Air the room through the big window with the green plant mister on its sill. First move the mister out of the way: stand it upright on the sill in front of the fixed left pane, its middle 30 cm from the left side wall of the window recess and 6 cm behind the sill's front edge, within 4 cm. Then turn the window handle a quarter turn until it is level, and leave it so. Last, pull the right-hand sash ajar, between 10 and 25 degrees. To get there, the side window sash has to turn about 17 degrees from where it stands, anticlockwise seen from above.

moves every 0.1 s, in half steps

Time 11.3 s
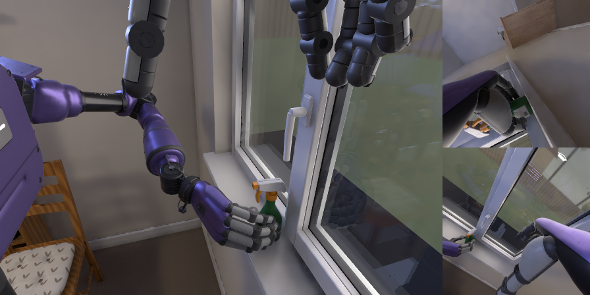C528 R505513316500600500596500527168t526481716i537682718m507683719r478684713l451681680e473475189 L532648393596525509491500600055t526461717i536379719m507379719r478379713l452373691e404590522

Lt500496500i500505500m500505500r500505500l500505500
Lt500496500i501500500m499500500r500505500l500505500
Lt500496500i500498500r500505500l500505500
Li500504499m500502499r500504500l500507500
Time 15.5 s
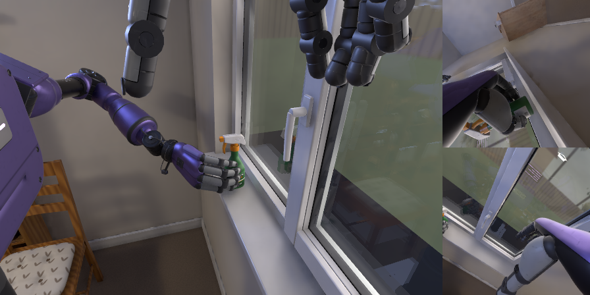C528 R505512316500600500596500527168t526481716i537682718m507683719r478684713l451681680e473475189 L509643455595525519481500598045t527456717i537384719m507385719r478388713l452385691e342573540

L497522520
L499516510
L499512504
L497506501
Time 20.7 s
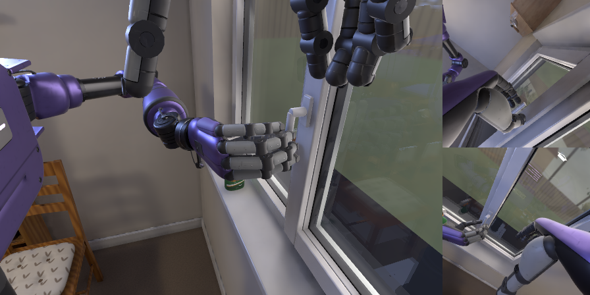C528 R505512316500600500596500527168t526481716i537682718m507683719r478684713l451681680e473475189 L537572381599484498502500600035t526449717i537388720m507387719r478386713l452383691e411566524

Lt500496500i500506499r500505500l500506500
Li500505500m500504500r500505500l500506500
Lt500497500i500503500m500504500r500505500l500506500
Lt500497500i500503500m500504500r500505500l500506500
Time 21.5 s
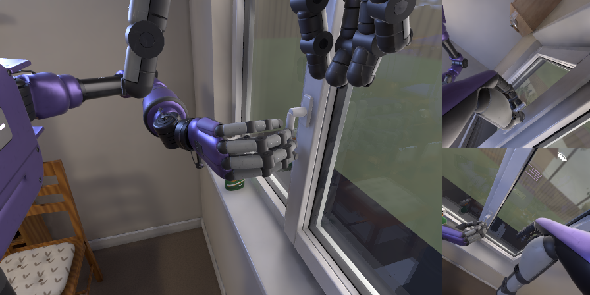C528 R505513316500600500596500527168t526481716i537682718m507683719r478684713l451681680e473475189 L537572381599484498502500600016t526440717i537399719m507398719r478400713l451400692e411566524

Lt500496500i500504500m500505500r500505500l500505500
Lt500501500i500501500m500501500r500503500l500501500
Lt501492497i500504498m500502498l501498499
Lt502482494i499508496m500504497r501503499
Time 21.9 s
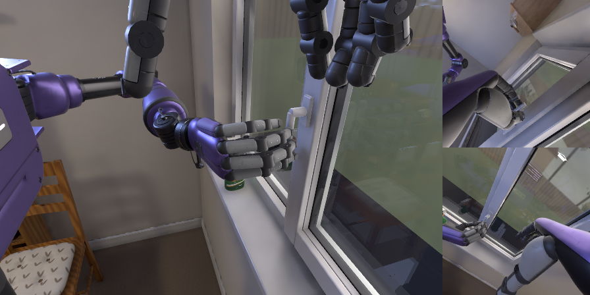C528 R505513316500600500596500527168t526481716i537682718m507683719r478684713l451681680e473475189 L537572381599484498502499600013t526439717i537400719m507399719r478402713l452402691e411566524

Lt502475492i499512496m501506497r501504498l500498500
hold
Lm500506497
Li499512496
hold
L496498499498500499500
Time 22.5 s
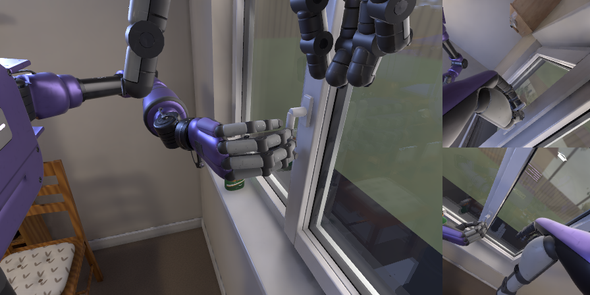C528 R505513316500600500596500527168t526481716i537682718m507683719r478684713l451681680e473475189 L537572381599484498502499600011t526437717i536401719m507399719r478402713l452400691e411565524

hold
hold
L498498493492500497500
L500498487487500496500
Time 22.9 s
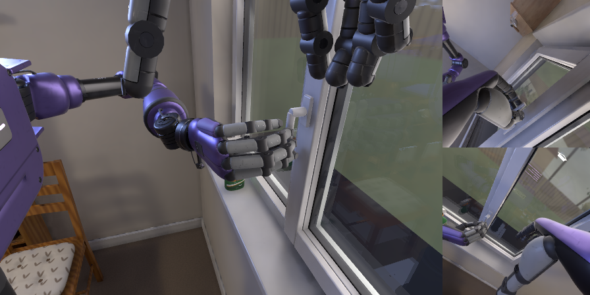C528 R505513316500600500596500527168t526481716i537682718m507683719r478684713l451681680e473475189 L537572381599483498502500600011t526437717i536401719m507399719r478402713l452400691e411568523

L503498480479500495500
L505496474473502493500e515600467
L505494466470502490500t504474492i500506498m501504499e521604456
L507492460466502488500i500502499r500504498e525616445
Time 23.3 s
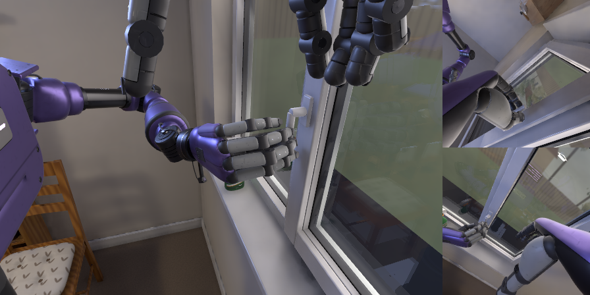C528 R505512316500600500596500527168t526481716i537682718m507683719r478684713l451681680e473475189 L538572378598479502502519598011t524442718i536408717m507402717r478401713l452400691e413584519

L508490458462500487500i500505498m500504499r500503499e526622435
L508488458462500487500e527616427
L506484458462500487500r501503499e526606422
L505482460462500487500e529592421
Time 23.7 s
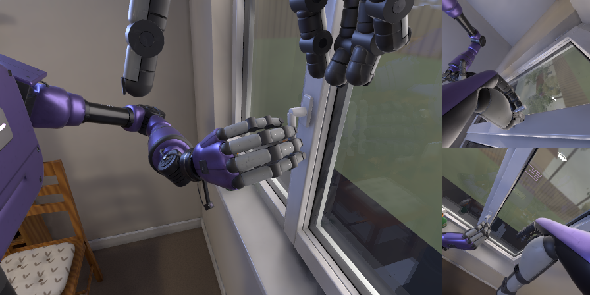C528 R505512316500600500596500527168t526481716i537682718m507683719r478684713l451681680e473475189 L540571373596473508504541591011t524443718i536409717m507403718r478401713l452400691e417607506

L505478460462502487500i500503499
L505476461464502488500r500502499
L504474463463500490500
L502472463463500490500e536552411
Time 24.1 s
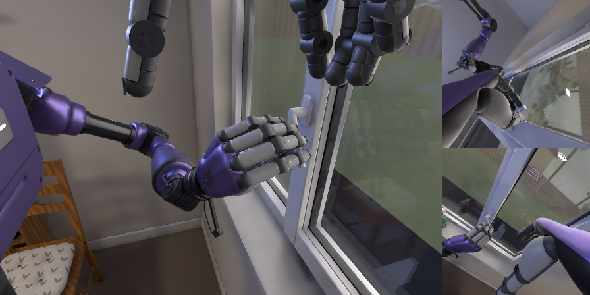C528 R505512316500600499596500527168t526481716i537682718m507683719r478684713l451681680e473475189 L541567367593468517509567574011t524443718i537409716m507403718r478401712l452400691e421623490

L501468465463500490500r500502500e538542412
L503466467463500490500
L501464471461500489500
L499462472463502490500
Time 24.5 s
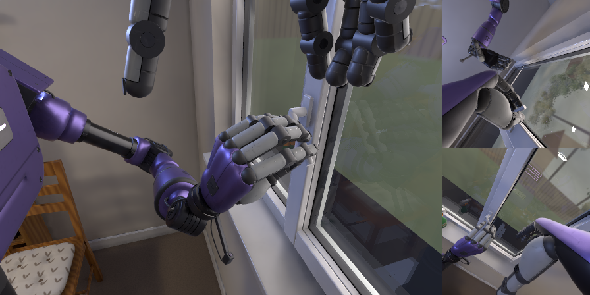C528 R505513316500600499596500527168t526481716i537682718m507683719r478684713l451681680e473475189 L542563364591467525514582556010t524443718i537409716m507403718r478400713l452400691e427633471

L498460474463502490500e539510414
L499458478463500490500e546500414
L498456480463500490500e539502410
L498456482463500490500e531508407
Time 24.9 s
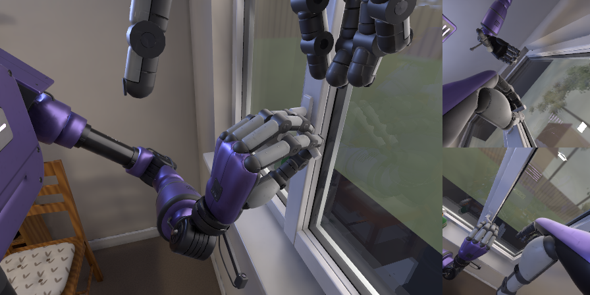C528 R506513316500600499596500527168t526481716i537682718m507683719r478684713l451681680e473474189 L543557361588468535522593529010t524443718i537410716m507403718r478400713l452400691e434636454

L496456486463500490500e527506408
L495458490465500490500e523502413
L494452492469502492500e520498427
L494458494475502494500i499503499e518494441
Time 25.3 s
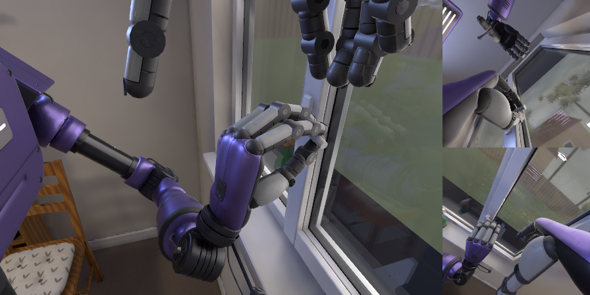C528 R506513316500600499596500527168t526481716i537682718m507683719r478684713l451681680e473474189 L544551360586471543529595505010t524443718i537410716m507403718r478400713l452400691e438638436

L492468497480502496500r500503499e519486462
L492472497487500496500e522480480
Le515484492
hold
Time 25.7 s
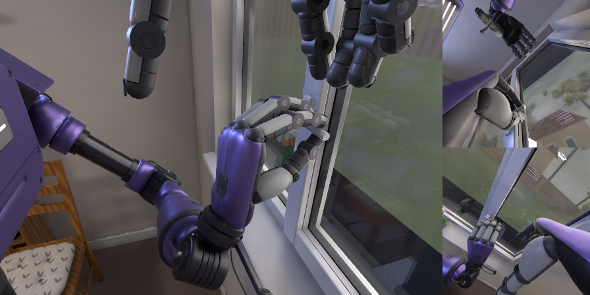C528 R506513316500600500596500527168t526481716i537682718m507683719r478684713l451681680e473475189 L544548359585474546531595496010t524443718i536410716m507404717r478401712l452400691e441636430

L492486499498502499500
hold
hold
L485490495501498498500e511488506
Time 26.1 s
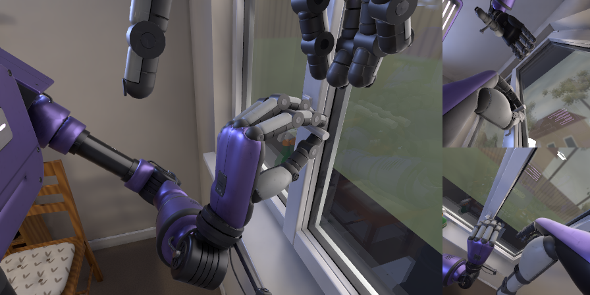C528 R506513316500600500596500527168t526481716i537682718m507683719r478684713l451681680e473475189 L543548359585474546531595496009t524443718i536410716m507404717r478401712l452400691e440636430

L476492490503496499500e516480508
L463494483506492500500e521474507
L455496476508488503500e524468504
L447498469507484504500e533458496
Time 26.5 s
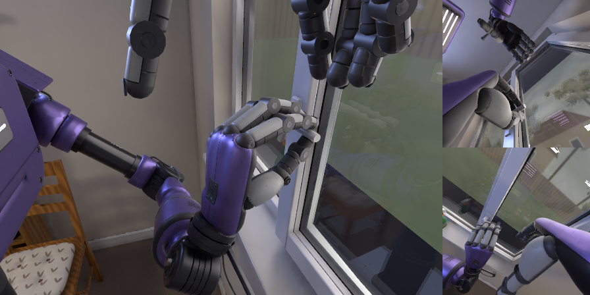C528 R506513316500600500596500527168t526481716i537682718m507683719r478684713l451681680e473475189 L538548357583472549531595501009t525442718i536409717m507404717r478401712l452400691e444631431

L442500466507482504500i500504498e536454487
L441502461505482504500e524474468
L446500461501484503500t503475492i500506497e506498449
L453498465497486503500t502477492m501504498r501503499e499508447
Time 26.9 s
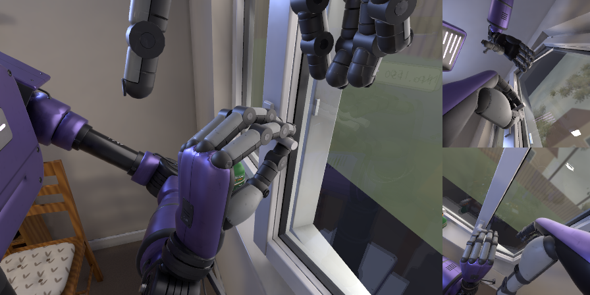C528 R505513316500600499596500527168t526481716i537682718m507683719r478684713l451681680e473475189 L525549349575471560529595511007t526438717i536407717m507402718r478400713l452400691e449625425

L463498471497488501500e498506457
L474498478499492502500t502478493i499508497e497504472
L482498485500496500500t502479493m500505498e497504484
L489498494e499502497
